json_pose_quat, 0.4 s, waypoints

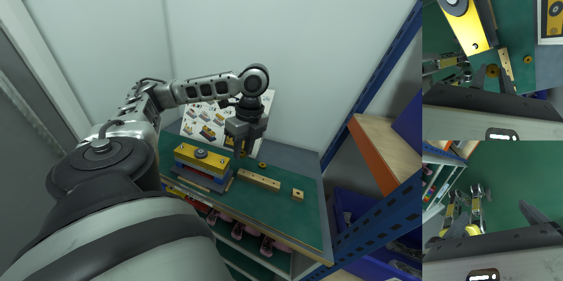R 200 -299 1053, 0 0 -100, 0 -100 0, 110. L 340 304 973, 0 0 -100, 100 -3 0, 28. Base. Head 58 35. Camera 87 75 1251, 43 69 -58, 85 -53 0
{"right": {"position": [0.200, -0.299, 1.053], "rotation": [0.001, -1.000, 0.000, 0.000], "gripper": 0.110}, "left": {"position": [0.340, 0.304, 0.973], "rotation": [0.000, -0.716, -0.698, -0.002], "gripper": 0.028}, "base": [0.000, 0.000, 0.000], "head": [1.014, 0.615]}

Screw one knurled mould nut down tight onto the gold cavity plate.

{"right": {"rotation": [0.000, -1.000, 0.000, 0.000]}, "left": {"position": [0.296, 0.335, 0.968], "rotation": [-0.002, -0.491, -0.871, 0.001], "gripper": 0.000}, "head": [1.011, 0.615]}
